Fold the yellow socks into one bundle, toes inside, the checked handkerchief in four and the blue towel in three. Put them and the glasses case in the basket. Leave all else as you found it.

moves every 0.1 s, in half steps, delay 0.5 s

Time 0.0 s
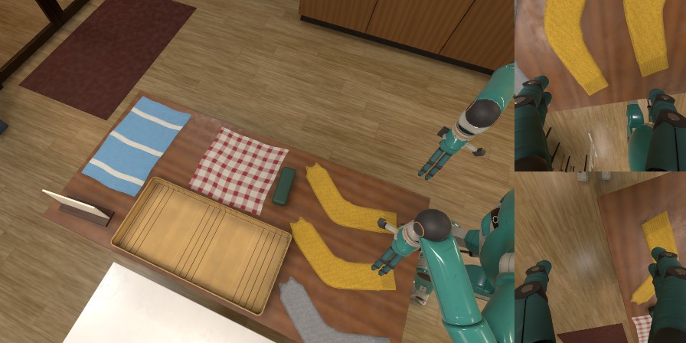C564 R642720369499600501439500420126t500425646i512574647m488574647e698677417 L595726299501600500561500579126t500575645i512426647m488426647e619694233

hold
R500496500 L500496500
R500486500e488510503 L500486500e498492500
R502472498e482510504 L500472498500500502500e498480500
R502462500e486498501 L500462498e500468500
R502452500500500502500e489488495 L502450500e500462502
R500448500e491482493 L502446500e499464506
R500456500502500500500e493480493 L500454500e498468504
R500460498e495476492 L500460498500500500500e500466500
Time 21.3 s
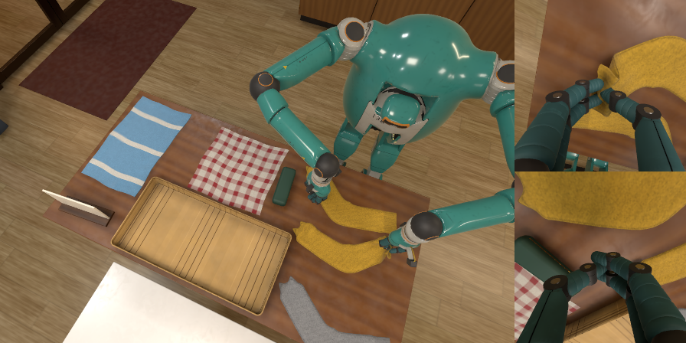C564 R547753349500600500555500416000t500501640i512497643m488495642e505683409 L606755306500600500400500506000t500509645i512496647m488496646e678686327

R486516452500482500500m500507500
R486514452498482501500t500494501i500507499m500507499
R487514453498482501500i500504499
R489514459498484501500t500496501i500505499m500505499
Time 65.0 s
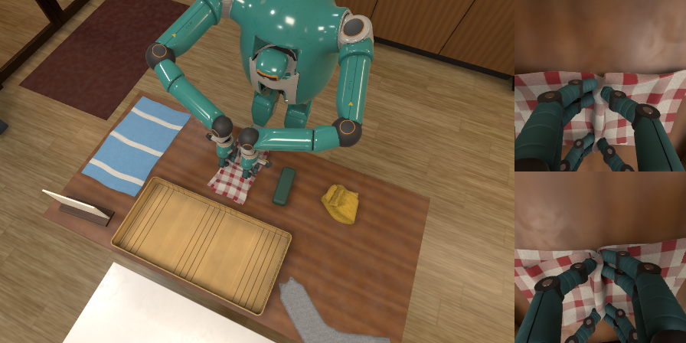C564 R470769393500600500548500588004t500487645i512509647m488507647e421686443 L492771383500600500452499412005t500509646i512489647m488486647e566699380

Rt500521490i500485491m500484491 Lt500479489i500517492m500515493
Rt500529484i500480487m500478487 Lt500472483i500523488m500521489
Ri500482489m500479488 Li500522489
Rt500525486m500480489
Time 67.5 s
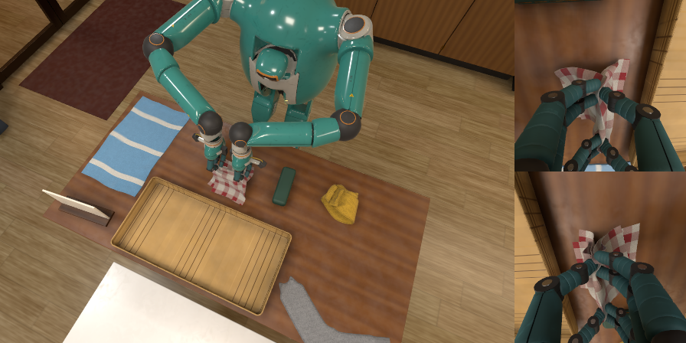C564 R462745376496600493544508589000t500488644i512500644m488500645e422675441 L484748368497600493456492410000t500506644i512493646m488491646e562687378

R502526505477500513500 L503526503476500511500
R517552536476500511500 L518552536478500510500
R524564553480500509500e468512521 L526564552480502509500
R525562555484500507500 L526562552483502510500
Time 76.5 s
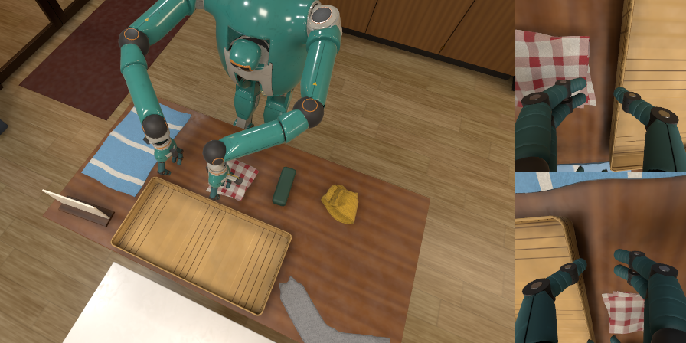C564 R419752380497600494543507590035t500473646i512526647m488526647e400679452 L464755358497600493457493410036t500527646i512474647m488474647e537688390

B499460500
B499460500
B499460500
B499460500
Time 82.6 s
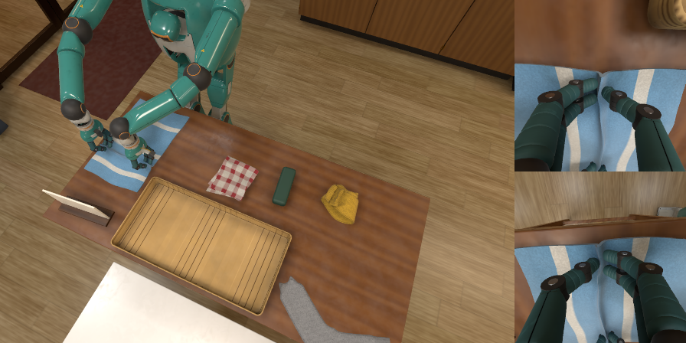C564 R345768410500600499543500591003t500491647i512511647m488511648e340692483 L388771393500600500457500410004t500510647i512489647m488489647e450696433

Rt500531481i500477487m500476487 Lt500474486i500518490m500520490
Rt500529482i500478488 Lt500470482i500522488m500524488
hold
hold
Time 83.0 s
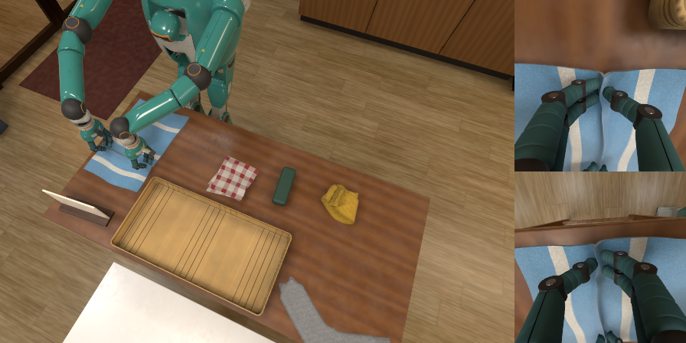C564 R345768411500600500542500591002t500488647i512508648m488508648e340692483 L388771393500600500457500410003t500512647i512492648m488491648e450696433

R501480502 L503480501
R502452504 L503450505
R502424508 L504424509
R508414516 L508414518500498500500
R513414529 L513416529
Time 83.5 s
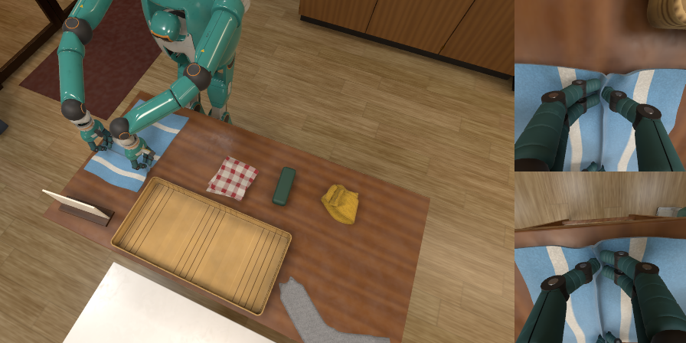C564 R345768410500600500542500591000t500492646i512507646m488508647e340692483 L388771393500600500457500410000t500510646i512493646m488493646e449696433

R517422536e457444522 L517420536
R515432537 L518434538
R513446534 L516446535
R509472520 L509472520
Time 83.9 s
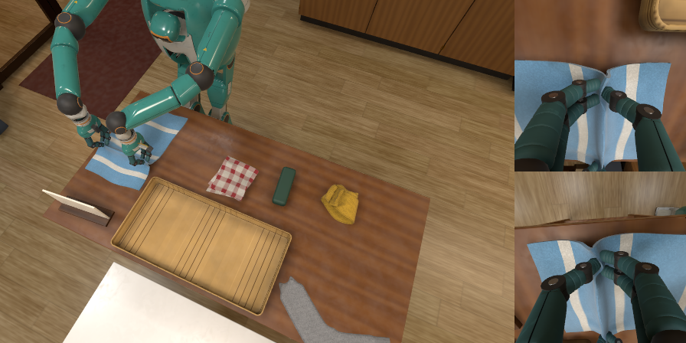C564 R345759411500600500542500591000t500493645i512507646m488507647e335687484 L388762394500600500457500410000t500509646i512493646m488493646e453692430

R503492507 L503492507
R500502500 L500502500
hold
hold
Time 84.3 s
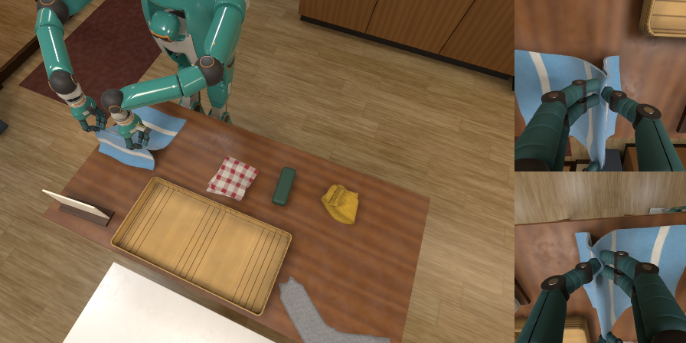C564 R349742418500600499543501590000t500493645i512507646m488507647e325675489 L391744401500600499458499409000t500509646i512493646m488493646e462683427

hold
hold
R500504500
hold
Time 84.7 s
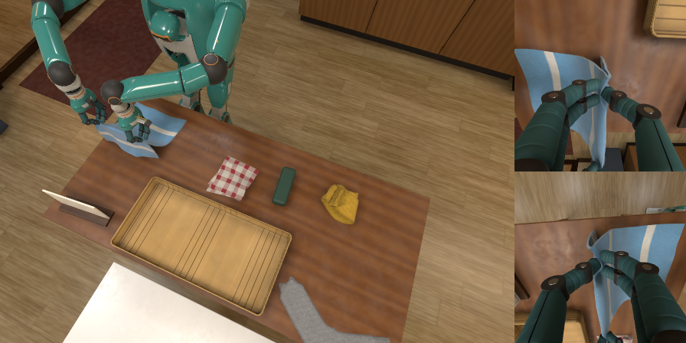C564 R350738420500600500543500590000t500493645i512507646m488507647e323673490 L393740403500600500458500409000t500509646i512493646m488493646e464681427

hold
hold
hold
hold
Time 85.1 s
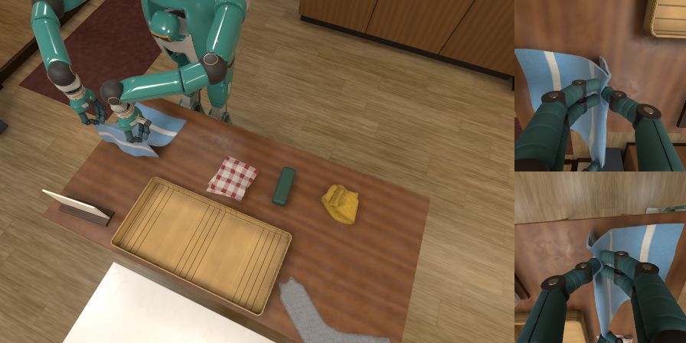C564 R350738420500600500543500590000t500493645i512507646m488507647e324673490 L393740403500600500458500409000t500509646i512493646m488493646e464681427

hold
hold
hold
hold
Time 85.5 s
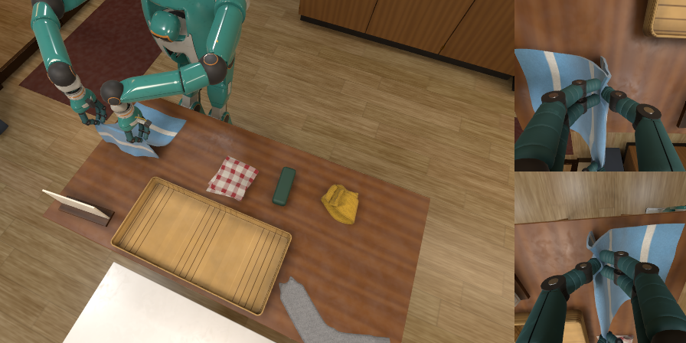C564 R350738420500600500543500590000t500493645i512507646m488507647e324673490 L393740403500600500458500409000t500509646i512493646m488493646e464681427

hold
hold
R510496526498500501500 L512496525496500502500
R522490554495498503500 L524492553493500503500
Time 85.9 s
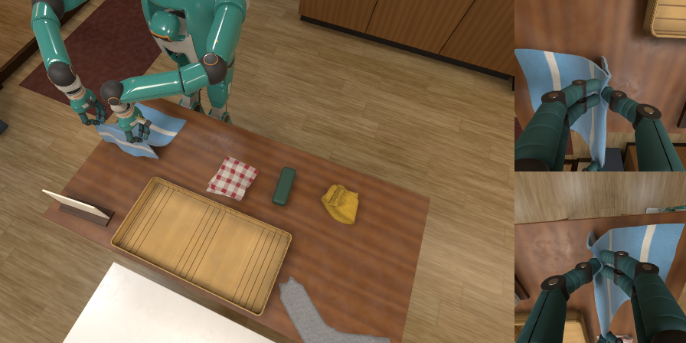C564 R350738420500600500543500590000t500493645i512507646m488507647e324673490 L393740403500600500458500409000t500509646i512493646m488493646e464681427

R535490581487498506500 L536492578486500504500
R543496597484500508500e447474548 L543498594481500507500
R544512601478500510500e457478544 L546516600476500511500
R545528598475500512500 L546534595473500513500
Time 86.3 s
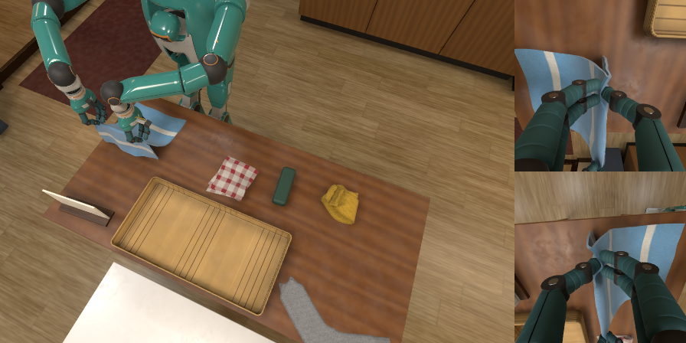C564 R350738421500600500543500590000t500493645i512507646m488507647e324673490 L393740404500600500458500409000t500509646i512493646m488493646e464681427

R539546590473500513500 L541548585473500513500
R534558579475500512500 L534560574475502512500
R529568564476500511500 L528568560476502511500
R523570549478500510500 L523570549478500510500
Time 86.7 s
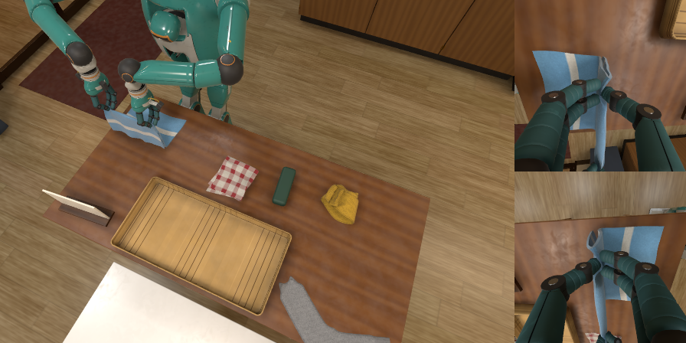C564 R358737438495599489542512590000t500493645i512507646m488507646e313669499 L401739421495599488458487410000t500510646i512493646m488493646e477681425

R516568535482500508500 L516570535482500508500
R511564524485500507500 L508566523485500507500
R505554515489500505500 L506554513489500505500
R503540512493500503500 L506538508491500504500
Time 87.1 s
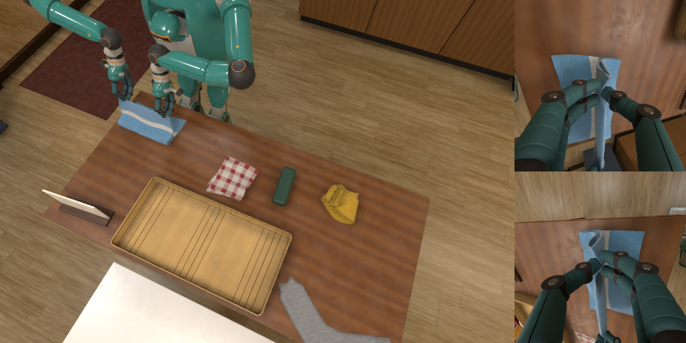C564 R366747455486594469539534585000t500493645i512507646m488507646e309671504 L409750438486594469460465415000t500510646i512493646m488494646e486687426

R503520505 L504520505
hold
hold
L500502500
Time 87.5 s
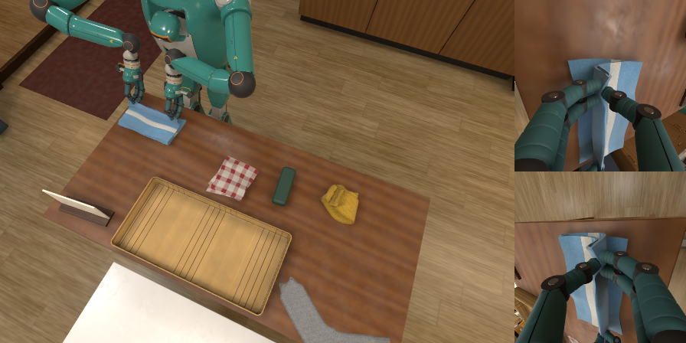C564 R369761462480588457537547580000t500493645i512507646m488507646e311683501 L412764445480588457462453420000t500510646i512494646m488494646e486700429

Rt500527483i500480489m500479489 Li500520490m500521489
Rt500521488i500485493m500484492 L500500500t500478488i500515493m500515492
R500498500t500507496i500496498m500496498 L501498502t500492496i500503498m500504498
R500496500t500494499i500506500m500506500 L501496502t500504499i500494500m500494500
R501494502t500495500i500505501m500505501 L501494502t500503500i500495501
R501494502t500489500i500512501m500511500 L501494502t500509500i500489501m500488501
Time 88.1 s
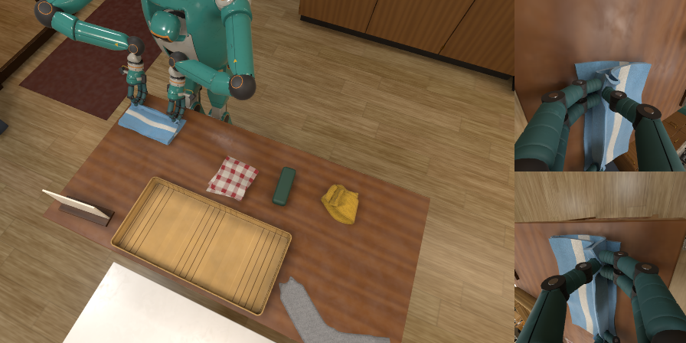C564 R369765463479587455536549579000t500493645i512506646m488506646e313688500 L412768445479586454463450422000t500510646i512494646m488494646e487705430

R500494500t500494501i500507501m500507501 L501492502t500506500i500494501m500493501
R499492498505500497500t500491500i500509500m500510500 L500492500507500497500t500509500i500491500m500491500e500482496
R499492498513500494500t500497500i500503500m500503500 L499492498515500493500t500503500i500497500m500497500e501476493
R498490496520500491500t500492500i500508500m500507500 L497492495520500491500t500507500i500492500m500493500e501474493
R497492495525500488500t500497500i500504500m500503500 L499492494525500488500t500503500i500496500m500496500
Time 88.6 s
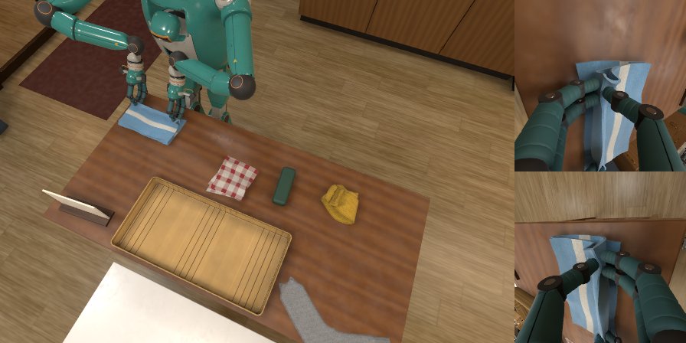C564 R369764463479587455536549579004t500489645i512510646m488510646e312688500 L413767446479587455463450422005t500512645i512490646m488490646e487705430

R498488490527500487500t500492500i500509500m500508500 L497488493527500487500t500508500i500491500m500491500
R498490492527500487500t500497500i500503500m500503500 L497490493527500487500t500503500i500497500m500497500
R497492495522502490500t500493500i500507500m500507500 L497494495522500490500t500507500i500493500m500493500
R498494496515502493500 L498494496516500492500
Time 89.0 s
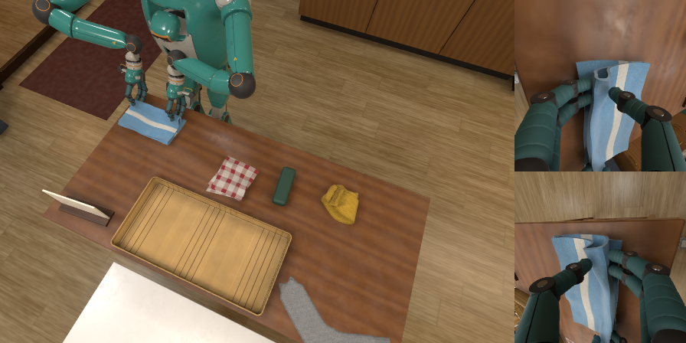C564 R369763463481589459537545581022t500480645i512519647m488519647e312685501 L413765446481589459462455419022t500520645i512481647m488481647e487701430

R499498498509500496500 L499496498509500496500
hold
hold
hold
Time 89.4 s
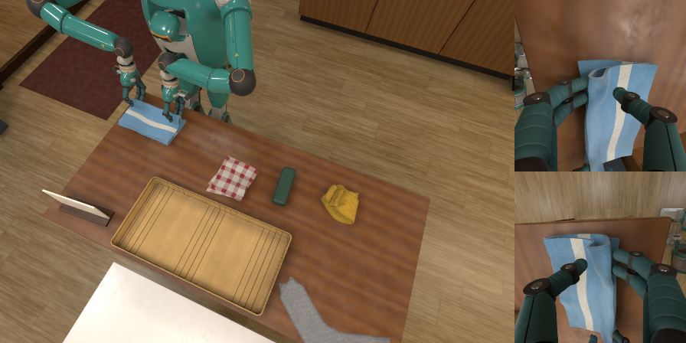C564 R369761462489597477540525588035t500473646i512526647m488525647e310680502 L412764445490597477459474413035t500526646i512474647m488474647e487697428

hold
hold
R500498500
hold
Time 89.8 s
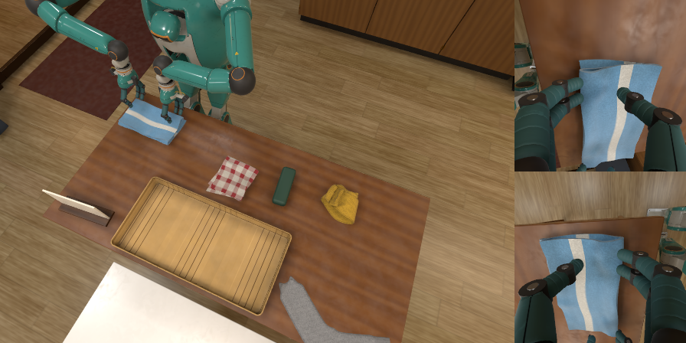C564 R369760462492599485542517589044t500469646i512530647m488530647e310679502 L412763444493598484458483411044t500531646i512470647m488470647e486695428

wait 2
R504514500502500499500 L497514503502500499500
R512538503505502497500 L495540509505502497500
R512546503505504497500 L493546510507504497500
R506526499 L495528504
R503504501 L500510500
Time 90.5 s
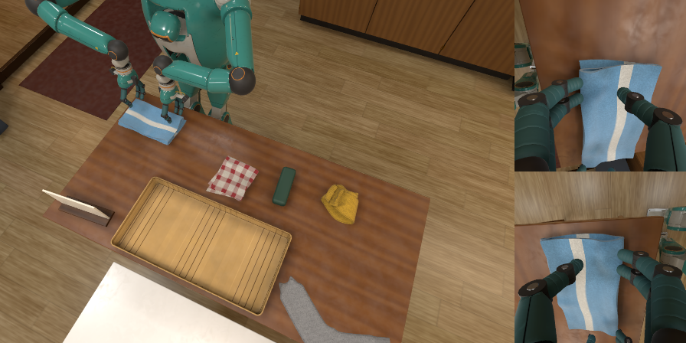C564 R369760462492598484542517589044t500469646i512530647m488530647e310679502 L412763445493598484458482411044t500531646i512470647m488470647e486695428

R500500500 L500508500
R498504501
R497506499
R499506498
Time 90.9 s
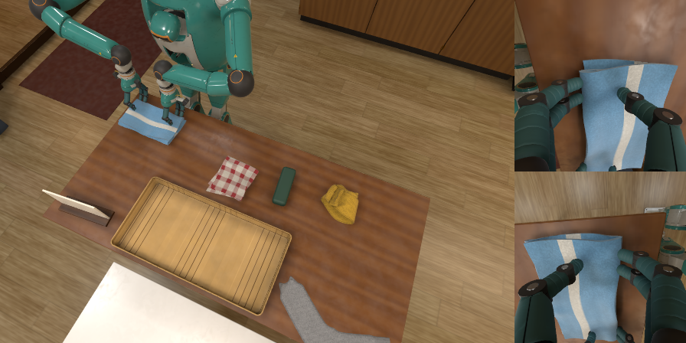C564 R371766462493599487543514589044t500469646i512530647m488530647e312683501 L411769446494599487456486411044t500531646i512470647m488470647e485699429

R499506498
R499506498t500505500i500494500m500494500 L499504498t500495500i500504500m500504500
R498506496 L498504496
R497504495t500505500 L497504495t500495500i500505500
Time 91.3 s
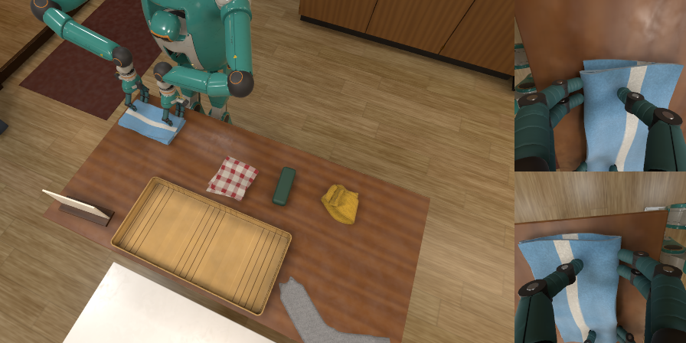C564 R371767462493599487543514589044t500469646i512530647m488530647e312684501 L411770446494599488456486411044t500531645i512470646m488471646e485700429

R498504496t500505500i500495500m500494500 L497504495t500495500i500504500m500504500
R498504496t500505500i500495500m500495500 L498504496t500495500i500504501m500504501
R498504496t500505500i500495500m500494500 L498504496t500495500i500504501
R498504496t500505500i500495500m500494500 L497506495t500494500i500505500m500504501
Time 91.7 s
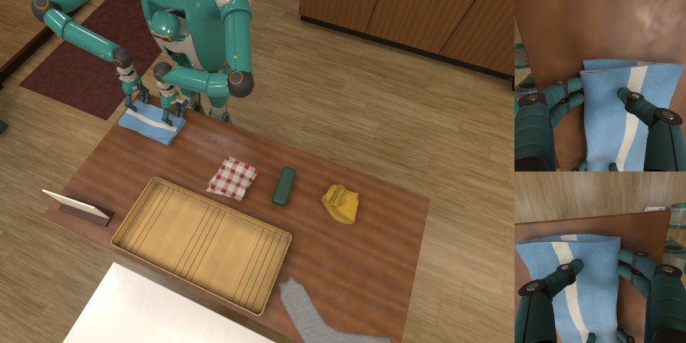C564 R371768462493599487544514589043t500470645i512530647m488529647e312685501 L411770446494599488456487411043t500531645i512471646m488471646e485700429

R498506496t500506500i500495500m500494500 L497506495t500494500i500506500m500505500
R498506496t500506500i500494500m500494500 Lt500494500i500506500m500505500
R498504496t500501500i500494500m500494500 L498504496t500494500i500506500m500505500
R498506496i500494500m500493500 L498506496t500499500i500506500m500505500
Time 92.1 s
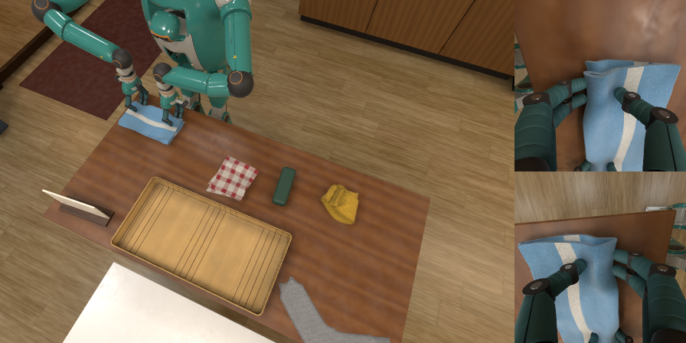C564 R370768461493599487544515589031t500474646i512523647m488522647e312685501 L411770445494599488456486411034t500526646i512476646m488475646e485700429

R498506496i500494499m500493499 L498506496i500506500m500505500
Ri500494499m500492499 L498506496t500501499i500507499m500506499
R497504495i500494499m500492499 Li500507499m500506499
Ri500494500 L497504495i500507499m500506500
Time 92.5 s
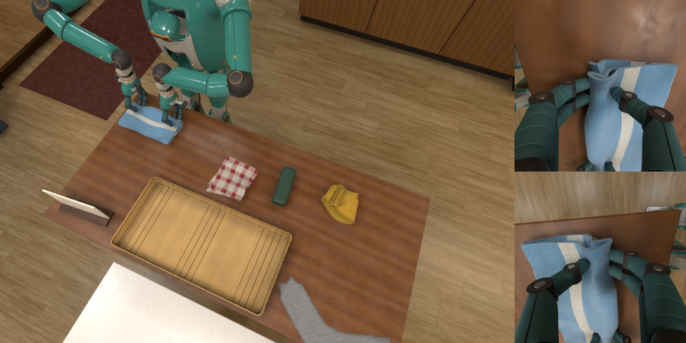C564 R370768460493599487544515589022t500478646i512518647m488517647e312685500 L410770444494599487456486411025t500522646i512481647m488479647e485700429

R496506495i500494500m500492499 L499504494i500507499
R496506495i500494500m500492499 L499504494t500501500i500507499m500506499
Ri500492499m500491499 L500506496i500507499m500507499
Ri500492499m500497498 Li500507499m500507499
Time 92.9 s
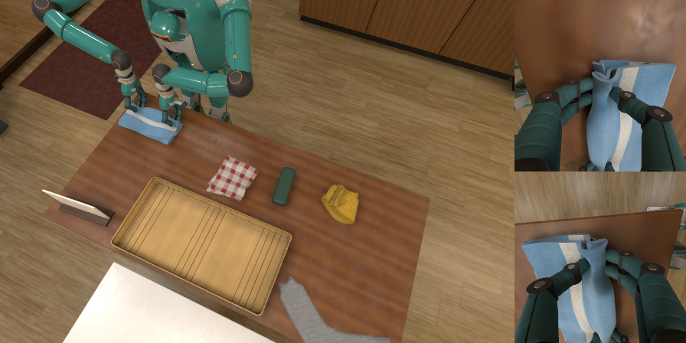C564 R370768460493599487544515589018t500478645i512513647m488512648e312685500 L410770444494599487456486411019t500521646i512485647m488483647e484700429

Ri500491499 Lt500501500i500507499
Rt500513496i500489495m500487494 Li500508499m500507499
Rt500523491i500482490m500479490 Li500508499m500507499
Rt500531485i500477485m500473486 Lt500501500m500507499
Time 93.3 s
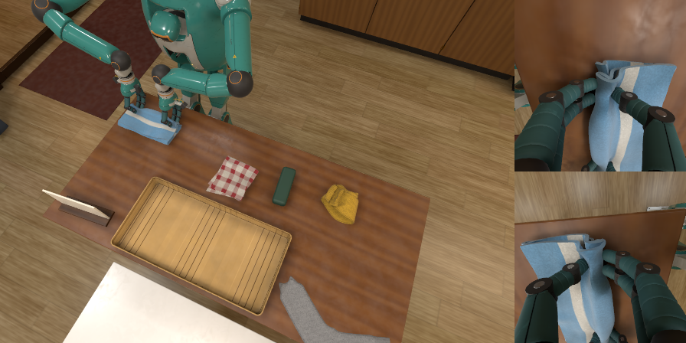C564 R369768459493599487543515589016t500476646i512510648m488509648e312685500 L410770443494599487456486411017t500522645i512490648m488487647e484700429

Rt500530486 Li500503498m500508499
Ri500479487 Lt500493499i500508496m500507497
Lt500481494i500516491m500514492
Lt500471488i500523487m500521487
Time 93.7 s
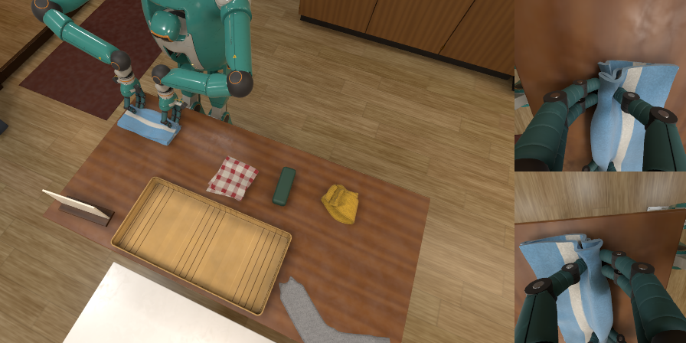C564 R369768459493599487543515589014t500475646i512506649m488508648e312685500 L410770443494599487456486411016t500525645i512493648m488491648e484700429

Lt500470487i500523486m500521487
R499504503 Lt500473488i500522487
Lt500474489
R498488496 L498488496
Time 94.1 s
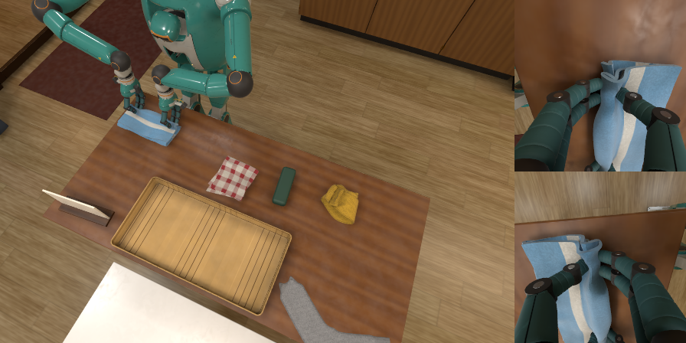C564 R369769458493599487543515589009t500478645i512504647m488504647e312685500 L410770443494599487456486411016t500528645i512496648m488495648e484700429

R495464489 L496466491
R492446484 L493448485m500519489
R492442484 L491442484
R495456489 L494458487
R497480495 L497482493
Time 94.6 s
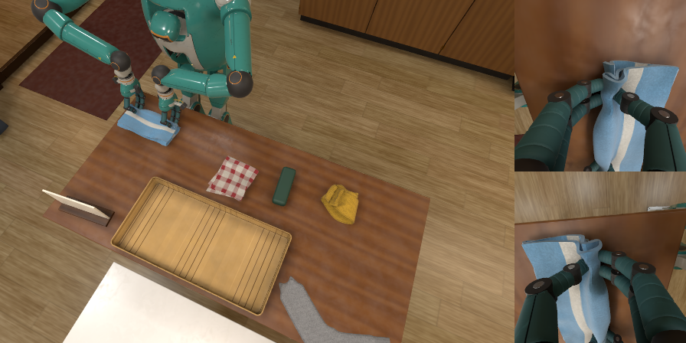C564 R369769458493599487543515589009t500478644i512504647m488504647e312685500 L409771443494599487456486411009t500523644i512498646m488497646e484700429

L500498500
hold
hold
R499498498 L498496496
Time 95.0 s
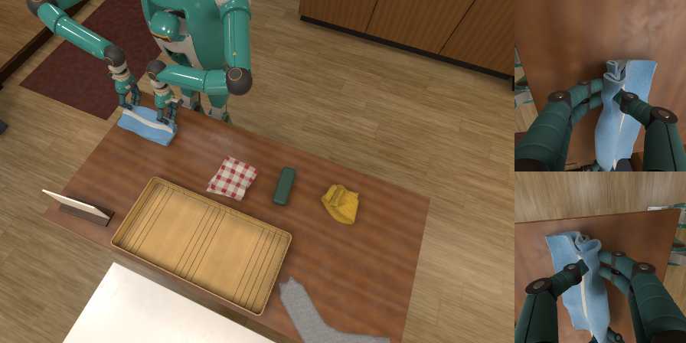C564 R368759456493599487543515589008t500479644i512504647m488504647e311679501 L408761440494599487456486411008t500523644i512498646m488497646e484694427

R493482485498500501500 L493480485498500501500
R485460472496500502500 L487460471495500503500
R478438457495500503500 L479438459493500503500
R474426448493500503500 L474426453493500503500
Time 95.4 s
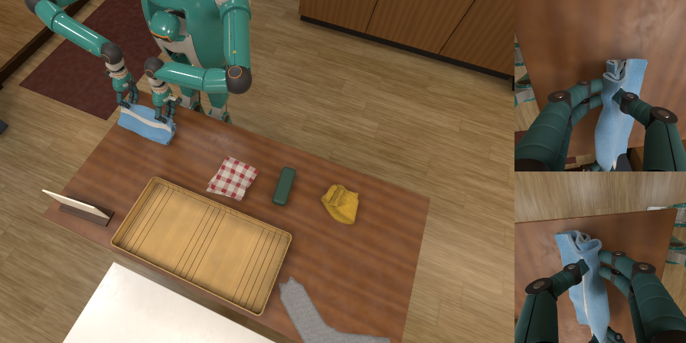C564 R368756455493599487544514589008t500479644i512504647m488504647e311677501 L408759440494599487456486411008t500523644i512498646m488497646e483693427

R464426446491500504500i500479488 L463422449491500504500
R452430449491500504500 L452428449489498505500
R435440459489498505500 L434440458489498505500
R422454470487496506500e474472539 L420452464489496505500
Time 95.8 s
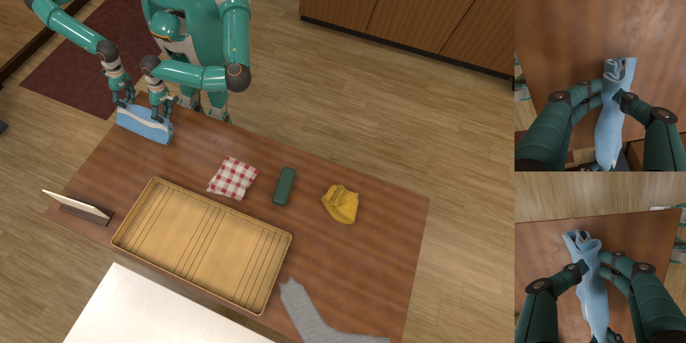C564 R366750451493599486543516589008t500478644i512504647m488504647e311675501 L406753435493599485456483412008t500523644i512498646m488497646e483690427

R409470480489496505500e468480546 L407466475489496505500
R406478486489496505500 L406476482489496505500
R422488492491496504500 L422486488491498504500
R445490495493498503500 L442488489492498506500
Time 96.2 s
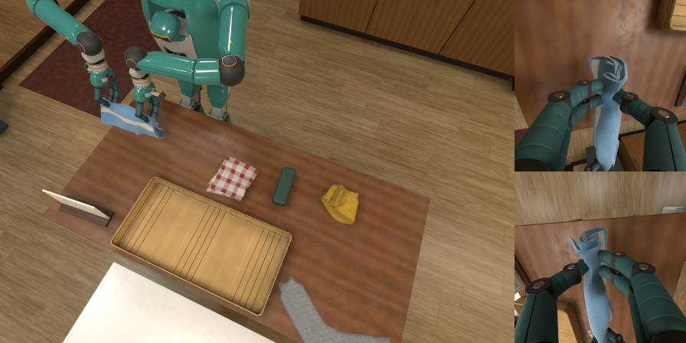C564 R357734440490597479543523587008t500478645i512504646m488504647e310666503 L396737424490597478458476413008t500523644i512499646m488497646e478682425

R472494497 L471496494
R491498500
L502500499
hold
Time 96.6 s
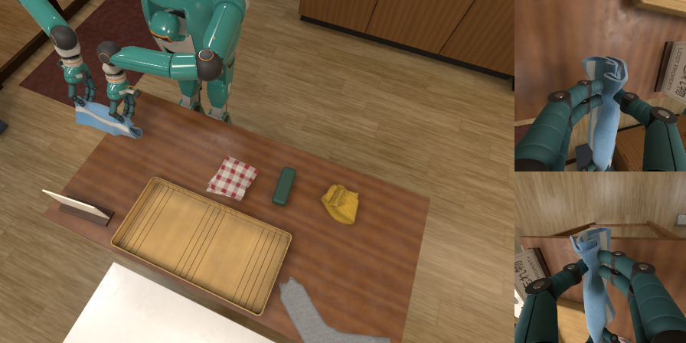C564 R338728436487595471539531586008t500478645i512504646m488503646e304662512 L377730419488595471461469413008t500523644i512499646m488498646e461678427

hold
hold
hold
hold
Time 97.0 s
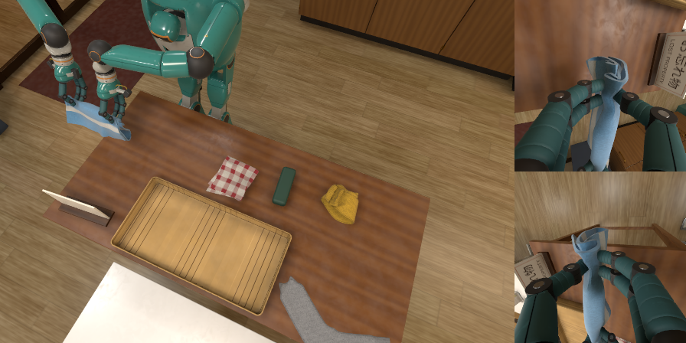C564 R332727435486594469539533586008t500478645i512504646m488503646e301662516 L372729418486594469462466414008t500523644i512499646m488498645e454677429

B500501500
B501503500
B502505500
B504509500
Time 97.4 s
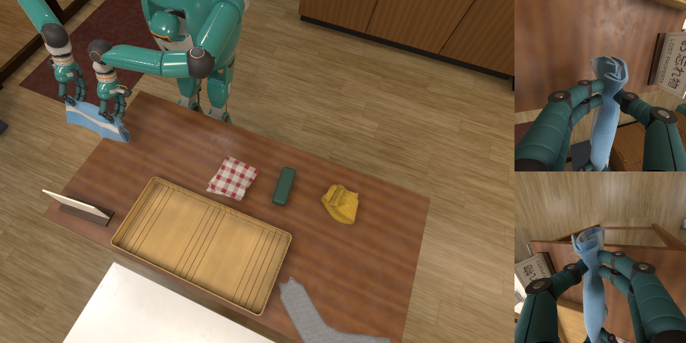C564 R332727435486594469539534586008t500478645i512504646m488503646e301662516 L372729418486594469462466414008t500523644i512499646m488498645e455677429

B505512500
R501500497 B506515500
B507518500
B508522500
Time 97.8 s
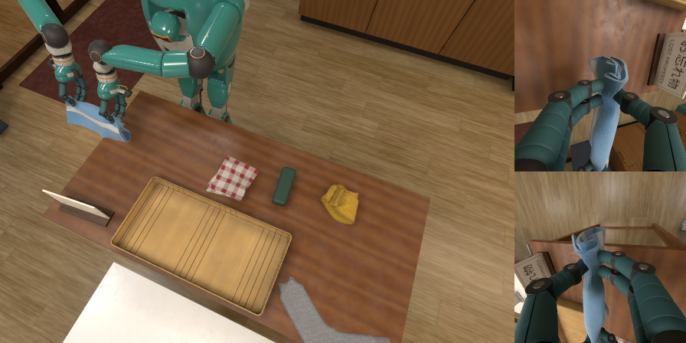C564 R333727435486594469539534586008t500478645i512504646m488503646e302662516 L372729418486594469462466414008t500523644i512499646m488498645e455677428

B509524501
B510527501
B512529500
B513531500
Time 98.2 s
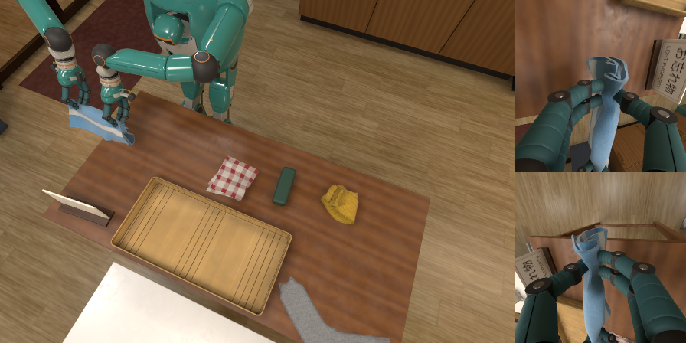C564 R337727430486594469539533586008t500478645i512504646m488503646e305662512 L376729413486594469462466414008t500523644i512499646m488498645e458677424

B513533500
B513535500
B514536500
B515537501
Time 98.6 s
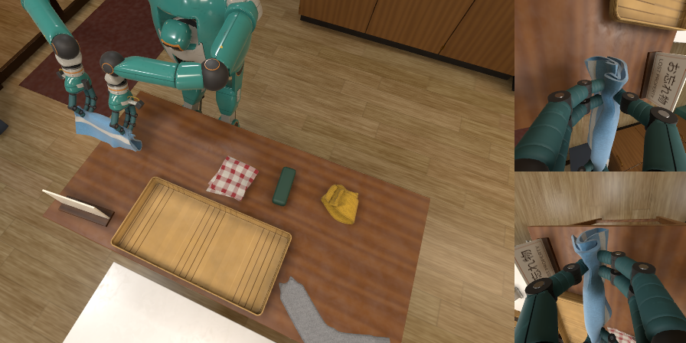C564 R345727422486594469538534586008t500478645i512504646m488503646e313662504 L384729405486594469462466414008t500523644i512499646m488498645e466677417

B515538501
B515539500
B515540500
B516540500
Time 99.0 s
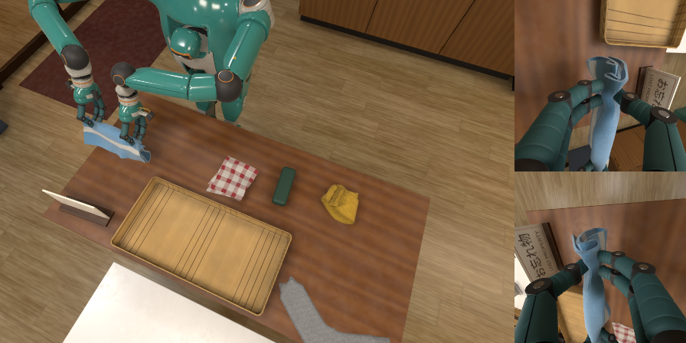C564 R356727411486594469538534586008t500478645i512504646m488503646e323662493 L395729394486594469462466414008t500523644i512499646m488498645e477677406

B516540501
B515540500
B515539500
B515538500
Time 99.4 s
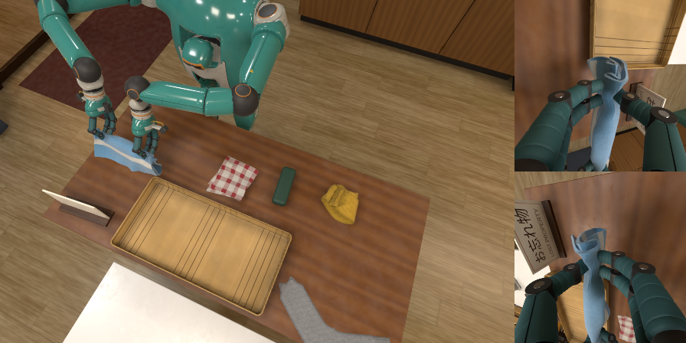C564 R368727398486594469538533586008t500478645i512504646m488503646e335662480 L408729381486594469462466414008t500523644i512499646m488498645e489677393

B514536501
B514535501
B513533500
B512532500
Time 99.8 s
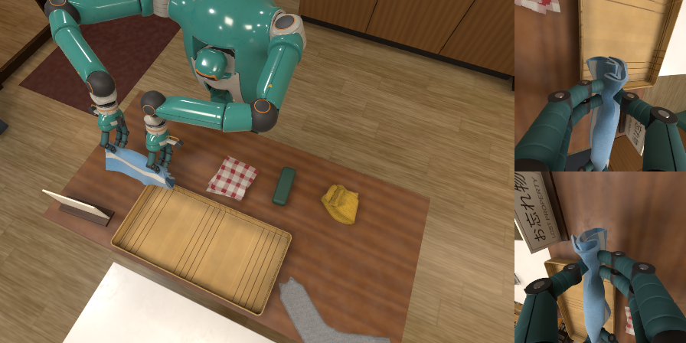C564 R381727384486594470538533586008t500478645i512504646m488503646e348662467 L421729367486594469462466414008t500523644i512499646m488498645e502677380

B511529500
B511527500
B510524500
B509522500
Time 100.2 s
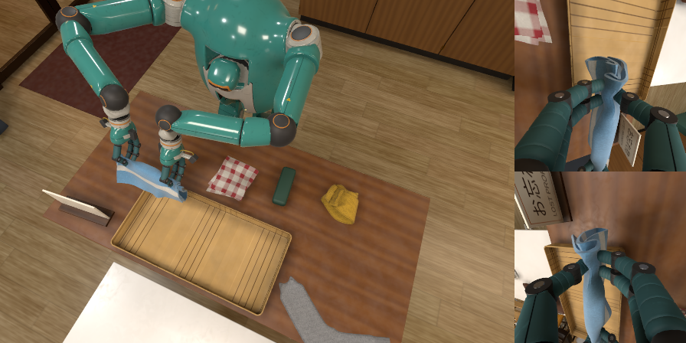C564 R393727372486594469538533586008t500478645i512504646m488503646e360662454 L432729355486594469462466414008t500523644i512499646m488498645e514677367

B507519501
B506516501
B505513500
B504510500
